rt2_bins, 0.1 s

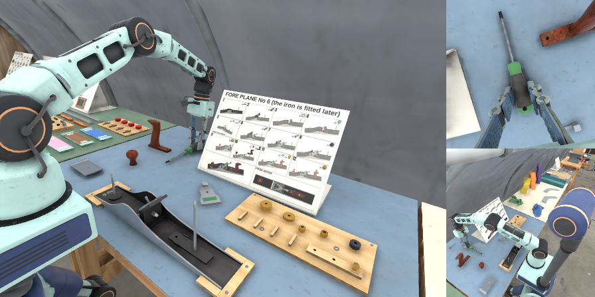R 634 126 30, -18 0 -98, -2 100 1, 31. Base. Camera -54 -507 423, 74 53 -41, 60 -80 4

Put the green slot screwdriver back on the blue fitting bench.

0 128 128 128 128 128 128 205 128 128 128
